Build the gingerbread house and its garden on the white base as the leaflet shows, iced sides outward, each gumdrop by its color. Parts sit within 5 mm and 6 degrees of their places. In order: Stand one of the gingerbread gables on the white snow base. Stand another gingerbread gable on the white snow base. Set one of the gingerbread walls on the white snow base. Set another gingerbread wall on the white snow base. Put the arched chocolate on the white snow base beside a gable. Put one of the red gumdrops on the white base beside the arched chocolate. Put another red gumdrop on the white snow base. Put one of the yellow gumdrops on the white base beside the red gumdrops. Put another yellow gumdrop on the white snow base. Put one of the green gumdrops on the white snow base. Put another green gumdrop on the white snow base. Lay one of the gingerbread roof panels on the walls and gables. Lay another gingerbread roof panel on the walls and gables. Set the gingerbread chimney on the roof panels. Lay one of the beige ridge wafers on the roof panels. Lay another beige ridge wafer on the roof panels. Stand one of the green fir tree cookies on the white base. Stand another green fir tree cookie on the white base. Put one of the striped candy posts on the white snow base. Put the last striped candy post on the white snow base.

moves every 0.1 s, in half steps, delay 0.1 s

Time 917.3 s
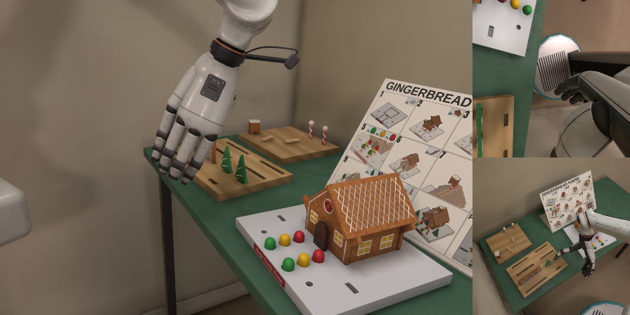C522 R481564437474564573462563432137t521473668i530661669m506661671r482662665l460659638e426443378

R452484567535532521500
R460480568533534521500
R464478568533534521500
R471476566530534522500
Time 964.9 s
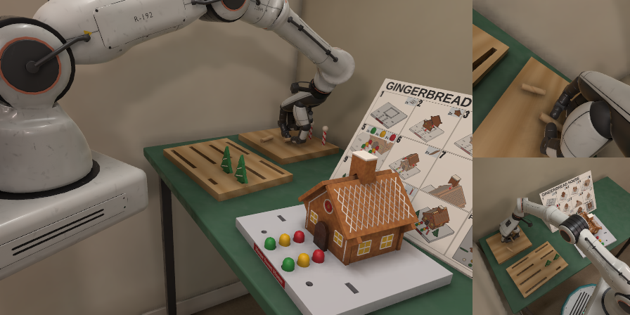C522 R548594522500600501458499591000t525556654i525586656m509562591r486558581l469559574e491491433

R502422484499518502500
R506410468499528502500
R507410453499538502500m500501499r500502499
R510412440499544504500
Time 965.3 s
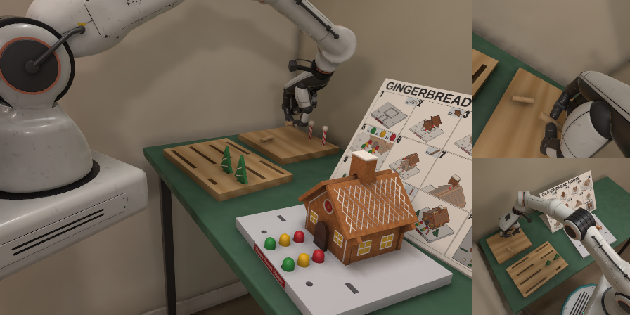C522 R549577518499600501474499597000t525556654i525586656m509564590r486560580l469560573e486472426

R509420431499546504500
R511430425499550504500
R510438423497550503500
R508448422495548502500
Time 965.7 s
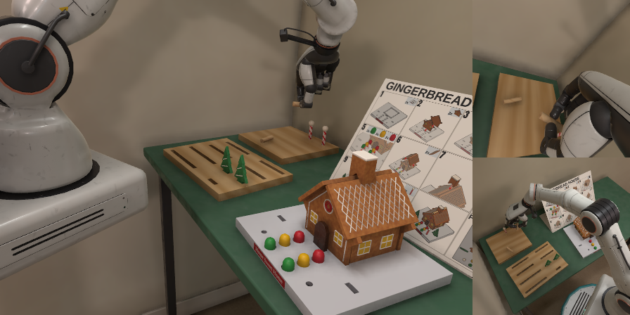C522 R552561503496600502511499599000t525556654i525586656m509564589r486561579l469560572e475454414

R507452419495550502500
R506458421496550500500
R505462423496550500500
R505468425493550502500
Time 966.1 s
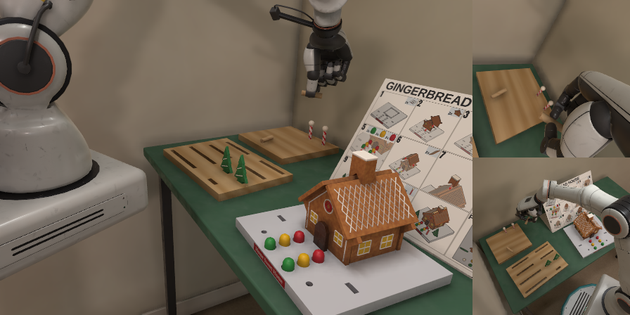C522 R554552487495600502544500590000t525556654i525586656m509564589r486561579l469560572e466444405

R505470423493550502500
R503472424494548500500
R503476424492548499500
R502480426492548499500
